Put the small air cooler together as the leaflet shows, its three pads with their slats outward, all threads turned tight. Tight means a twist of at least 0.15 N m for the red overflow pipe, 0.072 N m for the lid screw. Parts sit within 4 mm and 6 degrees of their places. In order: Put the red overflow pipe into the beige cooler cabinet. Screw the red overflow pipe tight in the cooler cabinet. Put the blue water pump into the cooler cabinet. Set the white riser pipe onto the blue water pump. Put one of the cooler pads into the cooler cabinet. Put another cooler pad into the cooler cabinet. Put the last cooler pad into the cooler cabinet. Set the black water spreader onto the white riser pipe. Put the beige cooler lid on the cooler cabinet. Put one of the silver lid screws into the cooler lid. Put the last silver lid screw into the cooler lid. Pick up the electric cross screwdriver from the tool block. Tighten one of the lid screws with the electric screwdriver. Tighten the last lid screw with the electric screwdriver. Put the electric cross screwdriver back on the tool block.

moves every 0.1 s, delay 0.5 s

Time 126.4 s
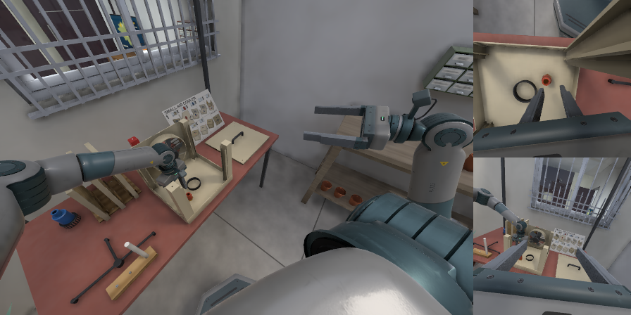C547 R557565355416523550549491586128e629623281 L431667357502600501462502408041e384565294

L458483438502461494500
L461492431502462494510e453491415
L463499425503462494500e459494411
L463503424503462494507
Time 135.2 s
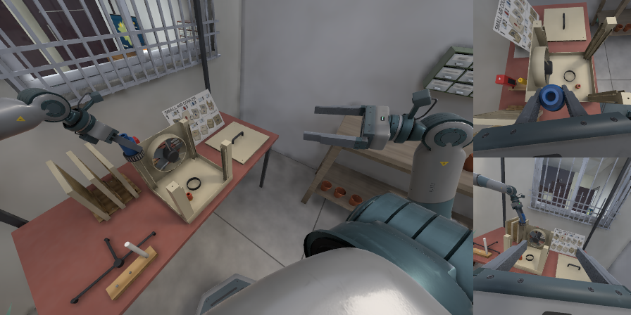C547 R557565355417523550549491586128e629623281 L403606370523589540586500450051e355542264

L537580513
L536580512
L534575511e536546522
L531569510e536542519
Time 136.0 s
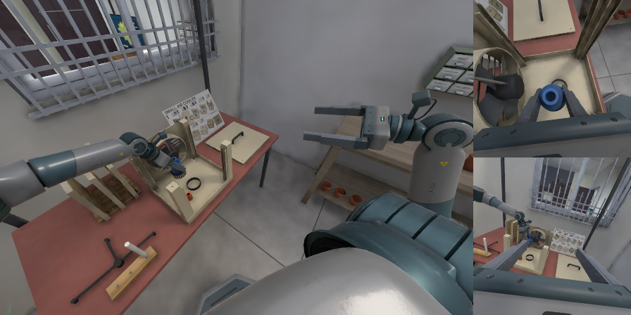C547 R557565355417523550549491586128e629623281 L432651381529589537579499439051e374568285

hold
hold
hold
L500499499
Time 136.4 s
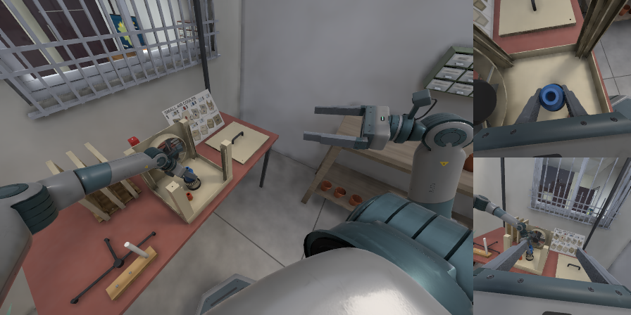C547 R557565355417523550549491586128e629623281 L441670384529588537580500439051e384580290

hold
hold
hold
L499498499
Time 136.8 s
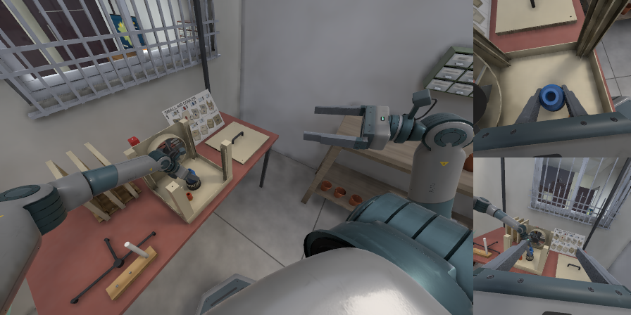C547 R557565355417523550549491586128e629623281 L442674385528588537580500440051e386582291

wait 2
L499500499
L499502500
L499504501
L500506501501499500500
L500507501
L500507500
L499507499
L499507499
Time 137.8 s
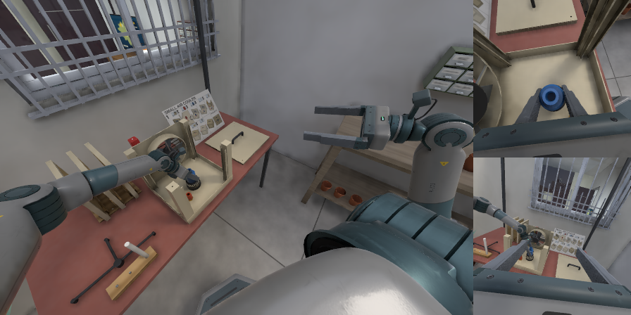C547 R557565355417523550549491586128e629623281 L442674385528588537580500440051e386582291

L500507499
L500507499
L500507499
L500507499
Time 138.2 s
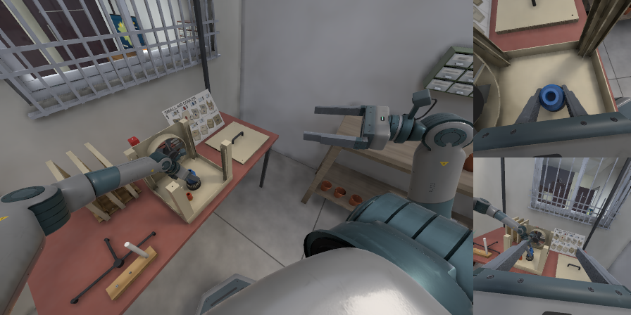C547 R557565355417523550549491586128e629623281 L442676386528588538580500440051e387583291

L500507498
L500505499
L499504499
hold
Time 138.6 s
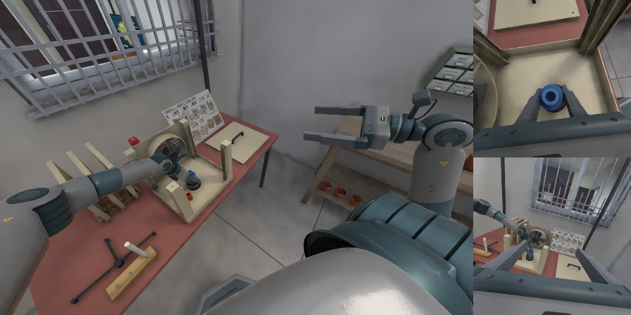C547 R557565355417523550549491586128e629623281 L442678386528588538580500440051e388585291

L499499499
hold
hold
hold
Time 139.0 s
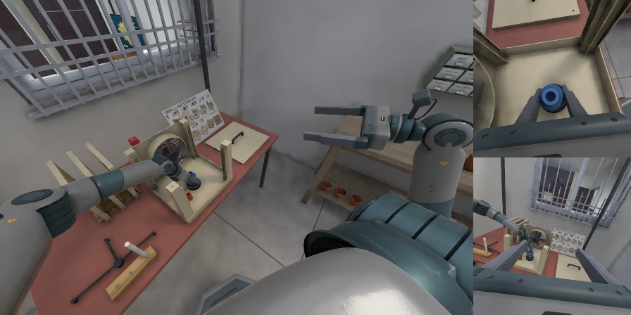C547 R557565355417523550549491586128e629623281 L442680386528588538580500440051e389586291

hold
hold
L500500499500500500524
hold
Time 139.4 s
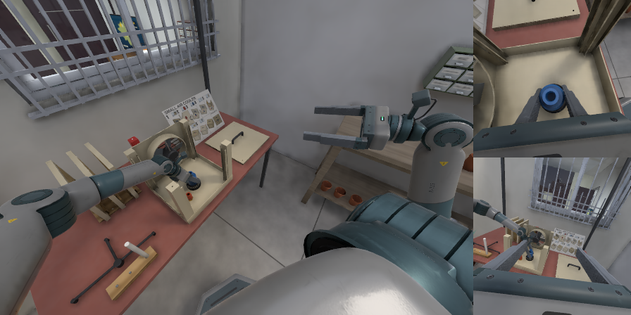C547 R557565355417523550549491586128e629623281 L442680386528588538580500440051e389586291

hold
hold
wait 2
L498498497
L496489494
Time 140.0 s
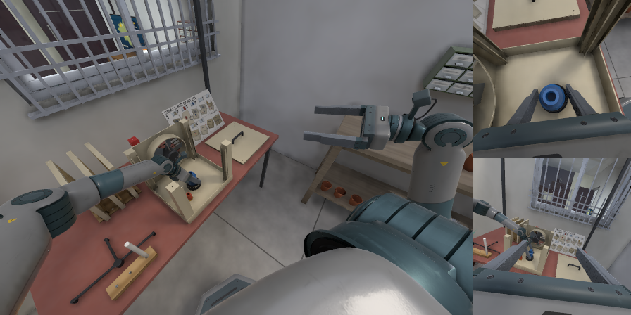C547 R557565355417523550549491586128e629623281 L442680386528588538580500440075e388586291

L492478489
L488464483
L483456476500501500495
L476451468499504500500
L469452459499507500494
L463453451498509500500
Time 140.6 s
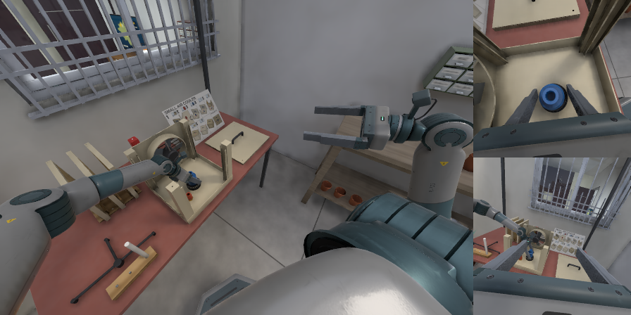C547 R557565355417523550549491586128e629623281 L442679385528588538580500440075e388586290

L461455444498511501496e451465455
L463458437497512501500e453465451
L467461431497513502500
L473466425497513502500
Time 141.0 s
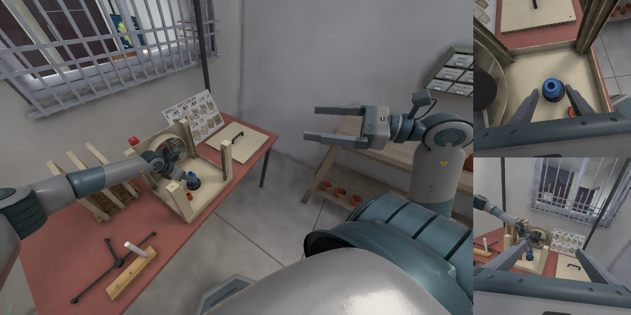C547 R557565355416523550549491586128e629623281 L437667379528588538580501440070e378577286

L479470421497513502500
L482473418497513501500
L484475417497513501500e470479437
L484476417498513501500e474481435
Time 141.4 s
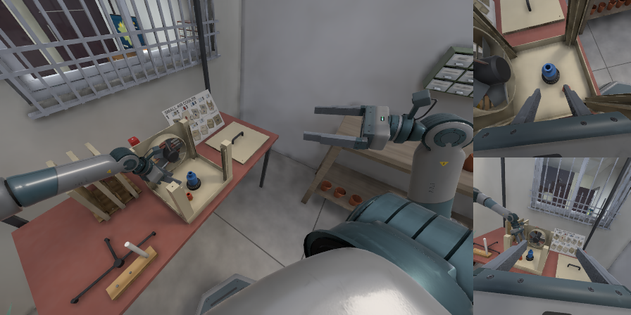C547 R557565355416523550549491587128e629623281 L426653364530589534573501432060e362567273

L483482416498513502500e478484434
L481491416498514502500e480490429
L479501418497513502500e485495432
L478510425497512501500
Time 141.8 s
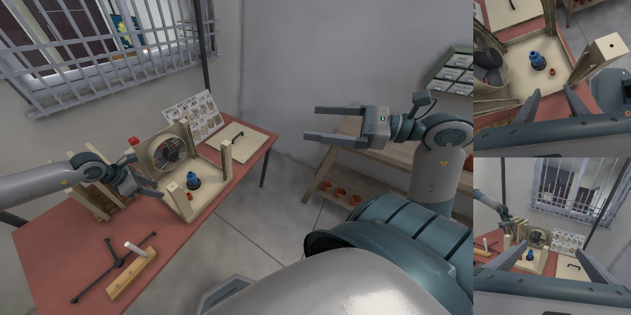C547 R557565355416523550549491587128e629623282 L418642341532590528564501423060e350558255

L479515435497511501500
L483515450498508501500
L488512464499506501500
hold
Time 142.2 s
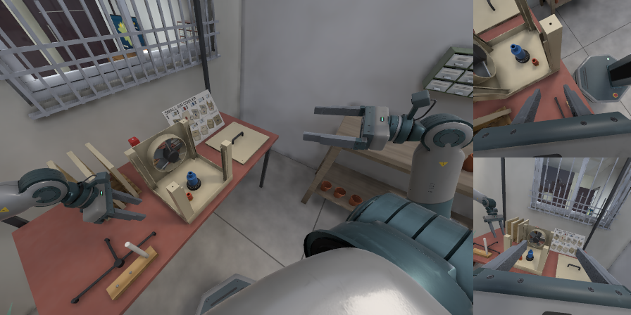C547 R557565355416523550549491587128e629623281 L412636315534592522553501415060e342553234

L497504490
hold
hold
hold
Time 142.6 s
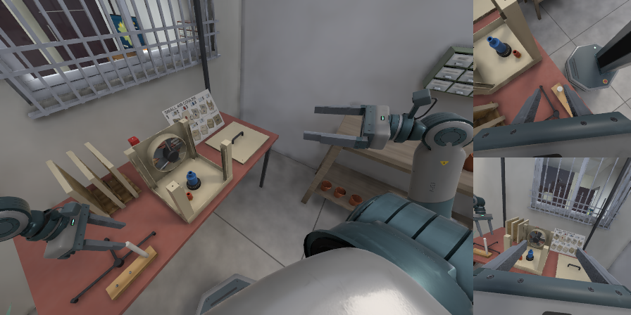C547 R557565355417523550549491587128e629623282 L406639294535592516542500409060e339554215

hold
hold
hold
hold
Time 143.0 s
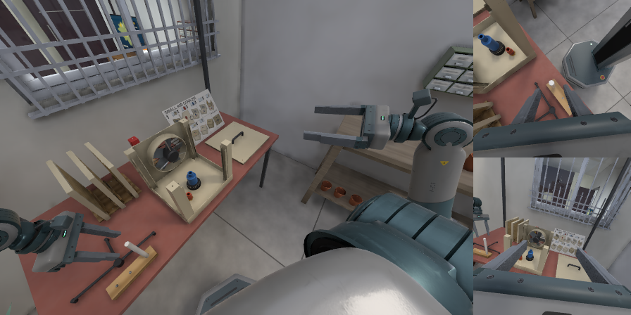C547 R557565355417523550549491586128e629623282 L404640289534593515540500408060e339554210

hold
L504509501
L508518503
L513531505
L516538506499500500500
L516540506e503518525
L515537505500500500500e504516524
L511529504
L508522503
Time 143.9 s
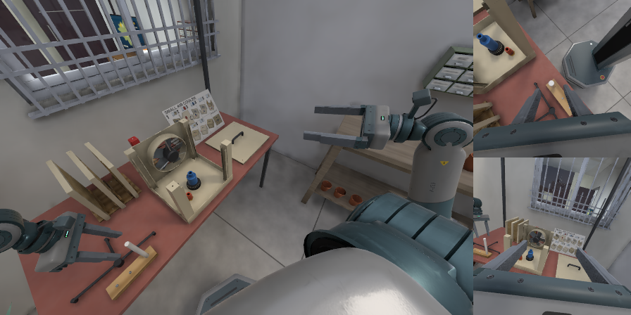C547 R557565355417523550549491586128e629623282 L405642290534593515539500408060e339555211

L506516502
L505513501
L504509500
L502505500
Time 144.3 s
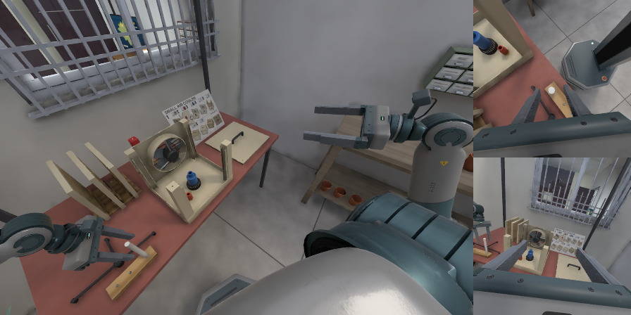C547 R557565355417523550549491586128e629623282 L409654292535593514539499408060e340561219

hold
L500501500500500500460
L500501499500500500460
L500501499500500500460
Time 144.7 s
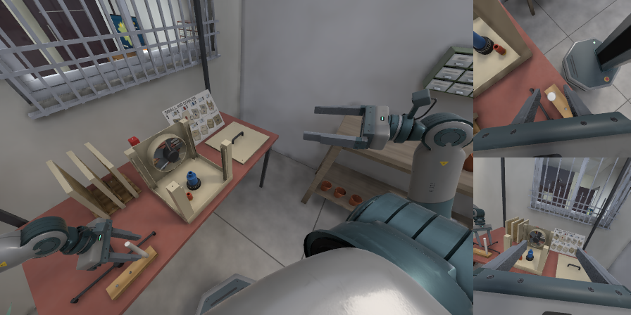C547 R557565355417523550549491586128e629623282 L412660293535593514539499408060e340564222

L500501499500500500480
hold
hold
L500491499
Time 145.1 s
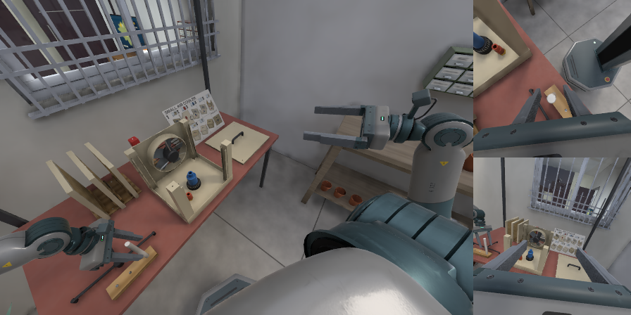C547 R557565355417523550549491586128e629623282 L412661293535593514539500408043e341565223

L500481499
L500471499
L501466500
L503465507500499500500
L506464517500497500500e500481512
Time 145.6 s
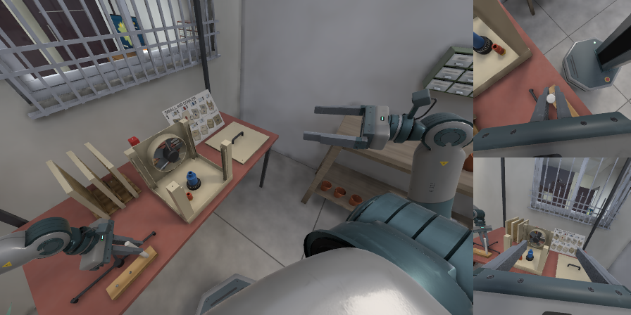C547 R557565355417523550549491586128e629623282 L412661293535593514539499408015e341565223

L512463533500494500500e503480529
L517461549500491500500
L520463563500489500500
L521467572500488500500
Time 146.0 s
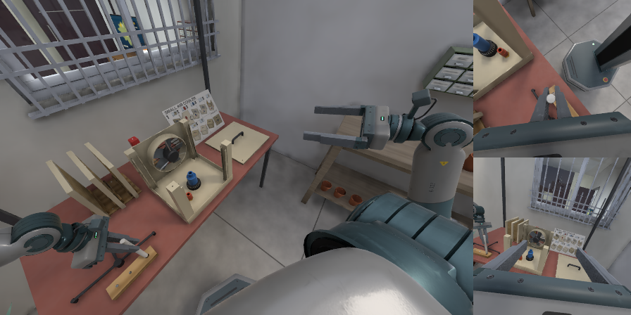C547 R557565355417523550549491586128e629623282 L412653293534593514540500408015e340562221

L520475578501487500500
L519483582501487500500e526489569
L518490584501486500500e531494568
L517495585501486501500e535497568
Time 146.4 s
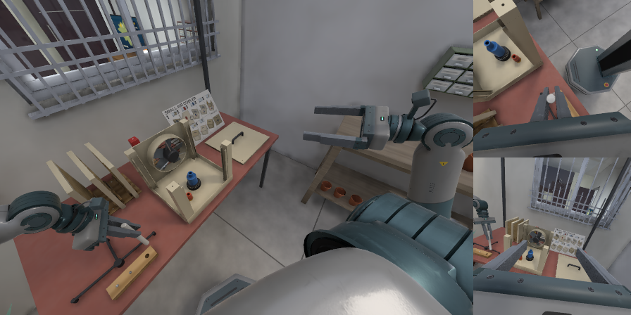C547 R557565355417523550549491586128e629623282 L416641304534593516545499411015e341556228

L517498585501487501500e538501565
L518499585502487501500e541501561
L522499584502487500500
L528499580502487500500
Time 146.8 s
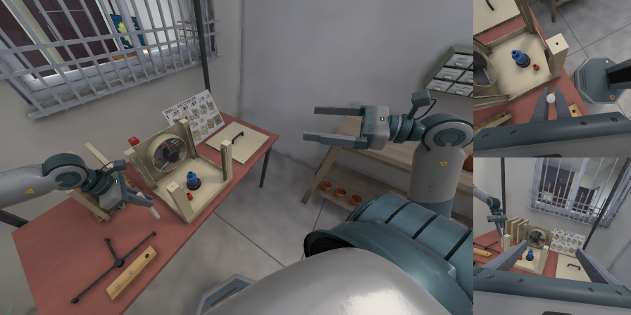C547 R557565355417523550549491586128e629623282 L422633328531593520557499418015e347552248

L533500572502487500500
L536500563502488501500
L531500549502490501500
L524500535501493501500
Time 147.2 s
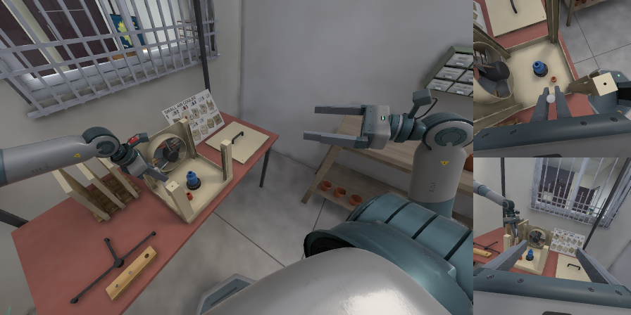C547 R557565355417523550550491586128e629623282 L427632355528593524568499427015e358552269

L514500521
hold
hold
hold
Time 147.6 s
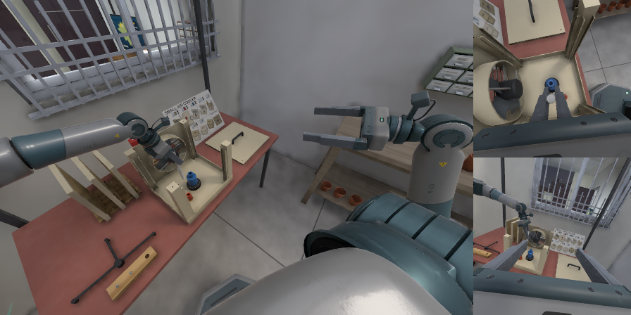C547 R557566355417523550549491586128e629624281 L437632377524593528577499436015e374554286

hold
hold
hold
L499501498
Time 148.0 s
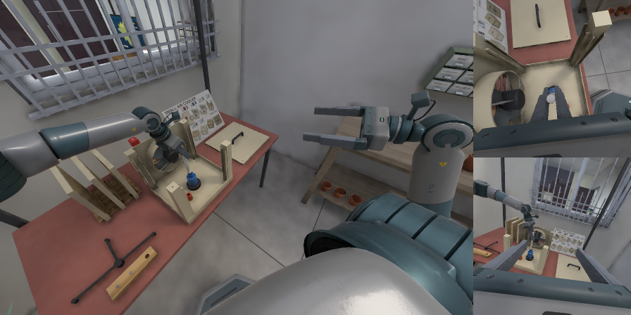C547 R557566355417523550549491586128e629624281 L442632385522593529580500440015e382554294

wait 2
L499501498
L499503499
L498506499
L498508499
L499508499
L500508499
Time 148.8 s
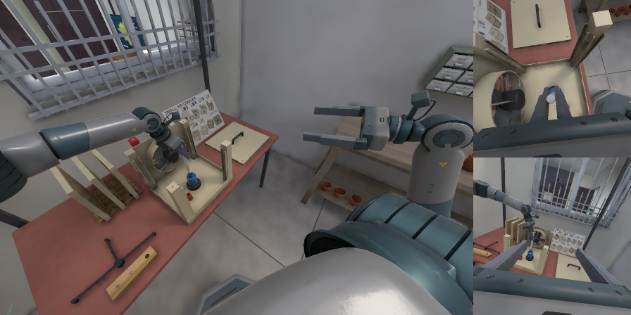C547 R557566355417523550549491586128e629624281 L442632385522593530580500440015e382554294

L500508499
L500508499
L499509498500499500500
L499508499
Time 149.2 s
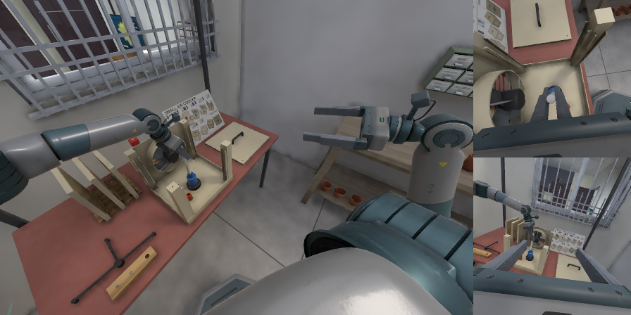C547 R557566355417523550549491586128e629624281 L441634385522593530580500440015e382555294

L499508498
L499508498
L500508498
L500508499
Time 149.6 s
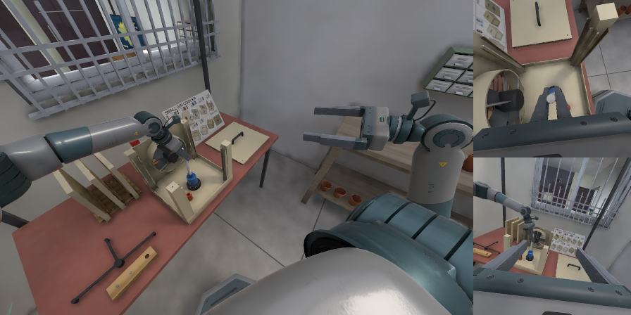C547 R557566355417523550549491586128e629624281 L442636385522593530580500440015e382557294

L500508499
L500507499
L500500499500500500500
hold
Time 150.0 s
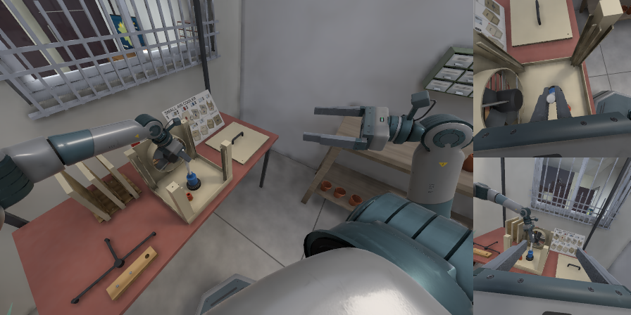C547 R557566355417523550549491586128e629624281 L441639385522593530580500441015e383558294

L499500499
hold
hold
hold
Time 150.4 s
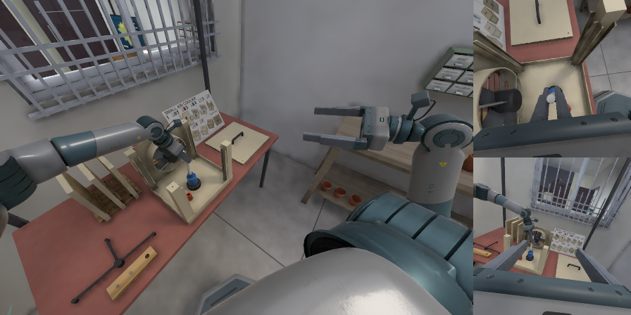C547 R557566355417523550549491586128e629624281 L442640385522593530580500441015e383559294

L500500498500500500530
hold
hold
L499500499
hold
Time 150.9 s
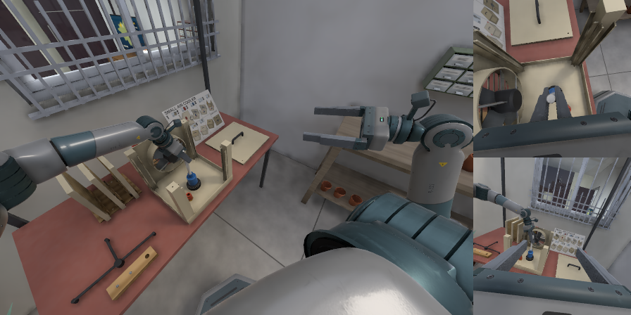C547 R557566355417523550549491586128e629624281 L441640385522593530580500441015e383559294

hold
hold
L498493496
L496482493
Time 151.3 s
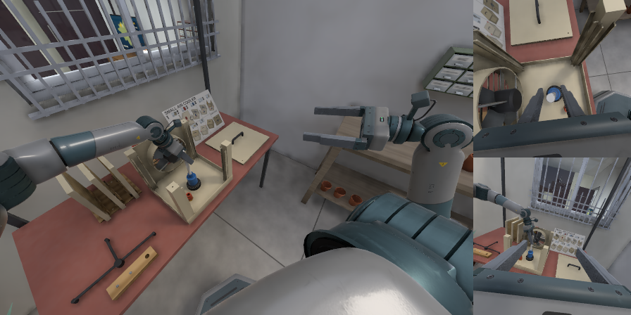C547 R557566355417523550549491586128e629624281 L442640385522593530580500441045e383559294

L492466487
L488453482500500500503
L477452471500495500500
L467459458500488500500
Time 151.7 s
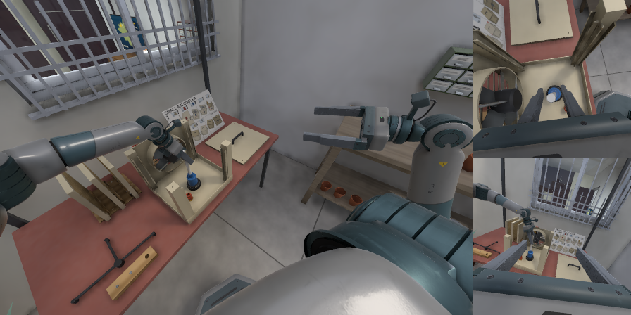C547 R557566355417523550549491586128e629624281 L441640385522593530580500441045e383559294

L455471444500481500500
L448479435500476500504e448474441
L443484429501473500500e450477436
L442486427501472500500
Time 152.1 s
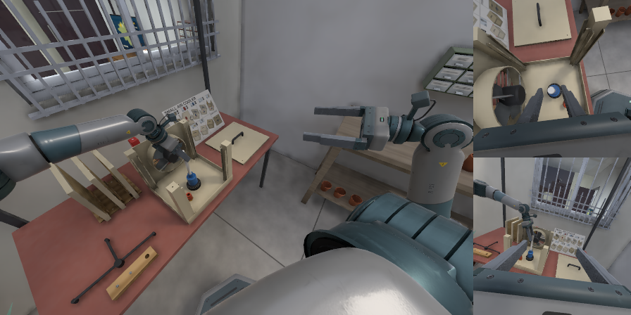C547 R557566355417523550549491586128e629624281 L439630381522593531581500441048e379554291

L441487426500472500500
L441487426500471500505
L440487426500471500500e467491426
L441487426500471500500e470492422
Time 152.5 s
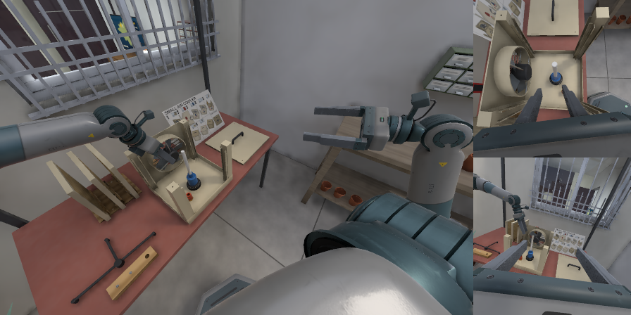C547 R557566355416523550549491587128e629624281 L425620365516592535591501458052e365545278

L441487426500471500500e475495421
L441487425500471500505e480496419
L440487425500471500500e484501416
L440488425500471500503e489501414
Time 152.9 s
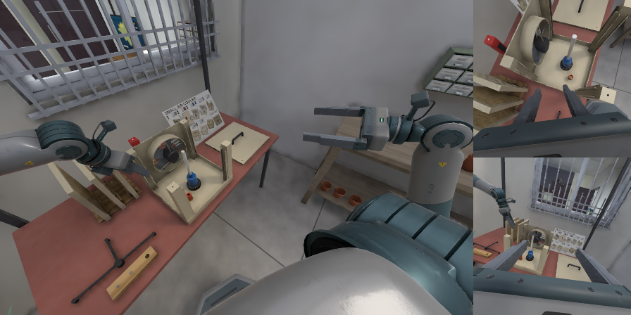C547 R557566355416523550549491587128e629624281 L407616343504592539599501487057e351540256

L440488425500471500500
L441488424500471501500
L441487424500470501500
L441487424500470501504
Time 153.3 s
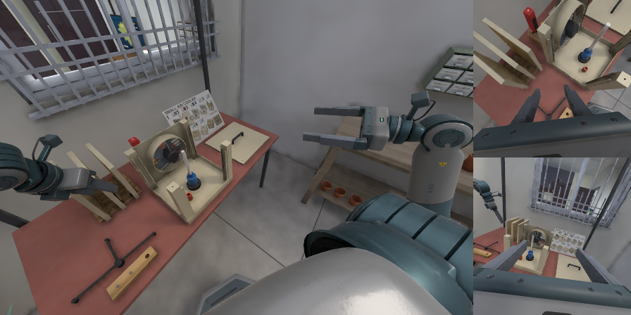C547 R557566355416523550549491587128e629624281 L389611320492591540598501518062e342539231

L443488426500472501500
L447489430500474500500
L456491441500478500500
L466493454500482500500
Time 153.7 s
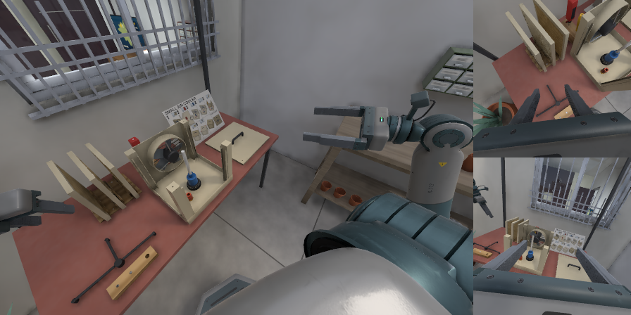C547 R557566355416523550549491587128e629624281 L370607298480591537588500547065e339540204

L478496470499488501500
L488498484
hold
L498500498500499500500
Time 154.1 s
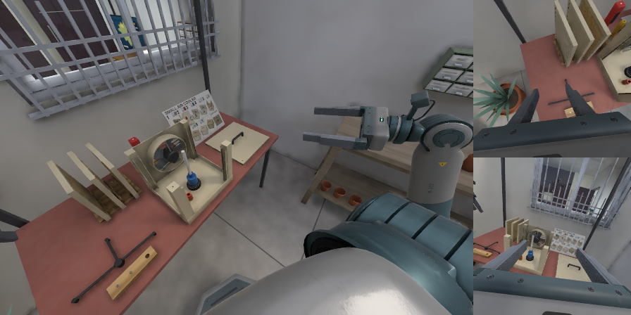C547 R557566355416523550549491587128e629624281 L353602275470591530571500571069e343546179

hold
L500501499
hold
B501505503
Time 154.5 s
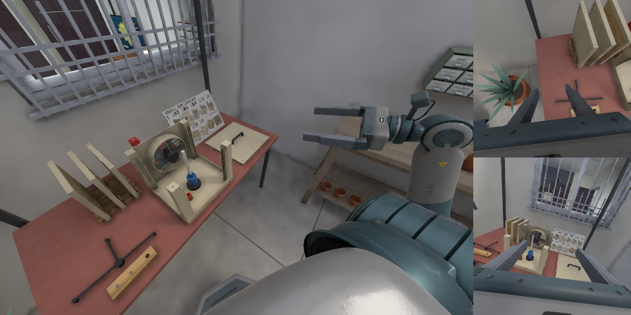C547 R557566355417523550549491586128e629624281 L346601266467591526561500579069e347549167

B502516511
B504531520
B506544529
B507554535
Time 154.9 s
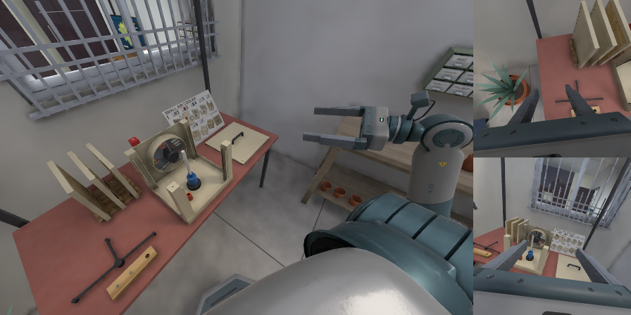C547 R557566355417523550549491586128e629624281 L345601266467591526561500580069e347549167

B508560540
B508562541
B507560540
B506554536
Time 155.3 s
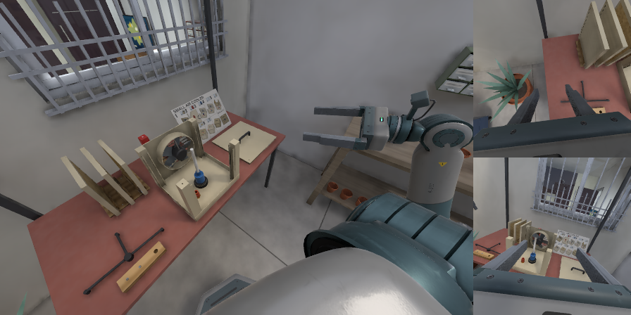C547 R557566355416523550549491587128e630624280 L345600266466590526561500580069e347549169

B506544530
B505531521
B503517512
hold
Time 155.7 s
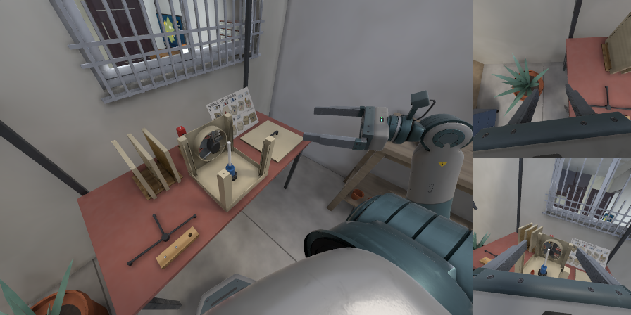C547 R557566355417523550549491587128e633624281 L345601266467591526561500580069e349549170

hold
hold
hold
hold
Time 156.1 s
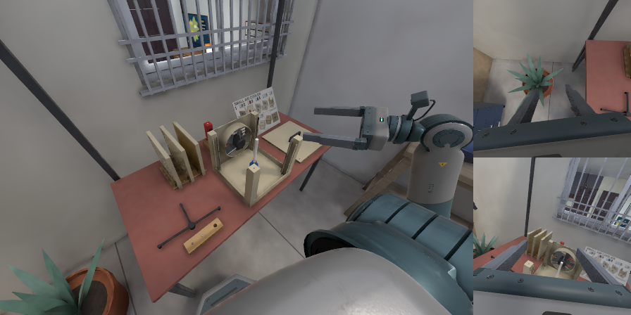C546 R557565355417523550549491586128e630624282 L346601266467591526561499579069e348549167

hold
hold
hold
hold
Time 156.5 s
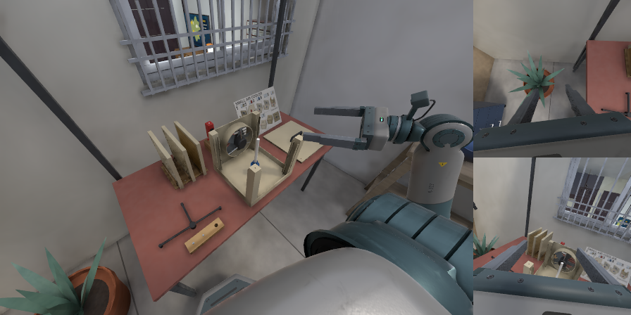C547 R557566355417523550549491586128e628624281 L345601266466591526561500579069e346549167

R499500500
R498500501500499501500
R497499503499499503500
R495499505499498504500
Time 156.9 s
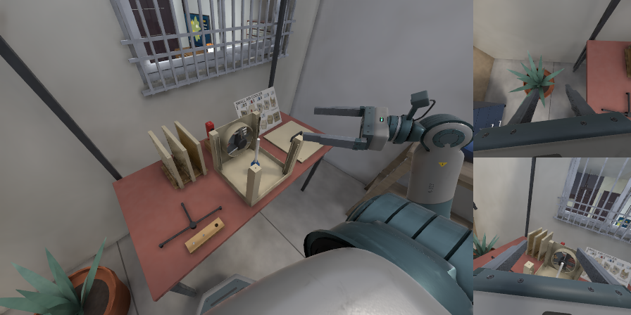C547 R557566355417523550549491586128e629624281 L345601266467591526561500580069e347549167

R493498507498498505500e493504510
R491497508498497506500e491505514
R489495510498497507500e490506516
R487495512498496508500e489506518
R484494514497496509500e488505520
